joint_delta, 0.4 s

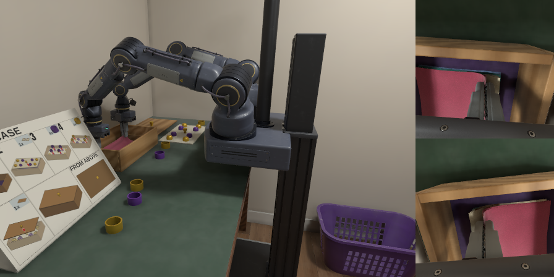R joints -2 76 10 52 -35 59 -65, 636 -104 55, 0 0 -100, -100 0 0, 2. L joints -2 76 7 53 -33 58 -67, 633 118 46, 0 0 -100, 100 0 0, 2. Torso joints 584. Base. Camera -73 1022 464, 23 -92 -32, -97 -25 2

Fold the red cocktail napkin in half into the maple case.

R500506500491500502497498 L500504500494500500499498 B500500500
